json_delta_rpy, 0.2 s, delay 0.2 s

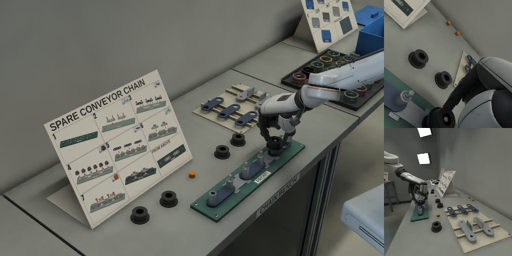R 421 262 70, 8 -18 -98, 96 27 3, 19, tips 21 38 176, 22 93 178, 9 64 88, -15 61 79, -31 59 72. Base. Camera -556 1233 968, 70 -47 -54, -54 -84 3

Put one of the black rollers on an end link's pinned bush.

{"arm": {"position": {"x": 0.0, "y": 0.4, "z": -10.2}, "rotation": {"roll": -0.1, "pitch": -0.2, "yaw": 0.0}, "grip": 0.03}}
